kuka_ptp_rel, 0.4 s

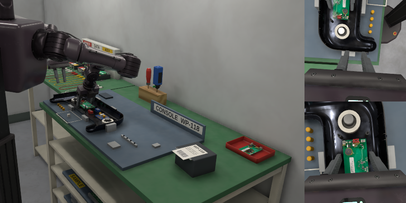R joints 61 55 -80 113 -55 -19 81, 459 -122 36, 25 34 -91, 81 -58 0, 70. L joints 106 22 -119 83 -59 35 29, 509 53 131, -20 -28 -94, -81 59 0, 30. Torso joints 771. Base. Camera -1024 -943 664, 90 26 -34, 29 -95 4

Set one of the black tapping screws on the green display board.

R: PTP_REL {A1 1.71, A2 0.53, A3 1.54, A4 1.72, A5 -3.07, A6 1.04, A7 2.44}
